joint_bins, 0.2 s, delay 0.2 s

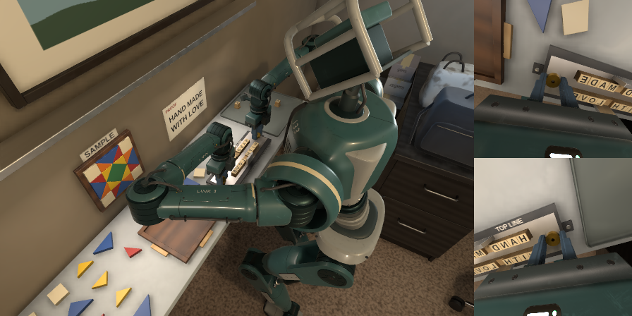R joints 89 53 -101 130 -98 81 84, 336 -179 41, 0 0 -100, -12 -99 0, 27. L joints 90 33 -101 124 -96 81 -85, 336 85 42, 1 0 -100, 7 -100 0, 26. Torso joints 328. Base. Camera -19 585 802, 35 -59 -73, -87 -50 -1

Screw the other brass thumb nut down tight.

128 128 129 128 129 129 214 34 131 128 126 128 130 127 43 31 127 128 128 128
